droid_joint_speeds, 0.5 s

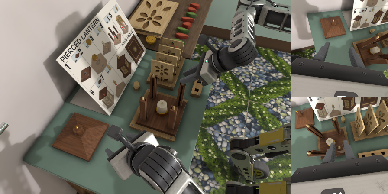R joints 82 24 -81 115 -136 98 86, 486 -50 190, 67 -3 -75, -5 -100 0, 25. L joints 49 38 -19 91 -121 81 -9, 602 259 209, 62 -37 -70, -51 -86 0, 58. Torso joints 366. Base. Camera 451 463 746, 20 -56 -80, -95 -31 -2

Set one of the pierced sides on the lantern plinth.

[-0.04, 0.35, 0.06, -0.27, 0.02, -0.43, -0.45, 0.77, 0.00, 0.00, 0.00, 0.00, 0.00, 0.00, 0.00, 0.47, 0.001, 0.000, 0.000, 0.000]
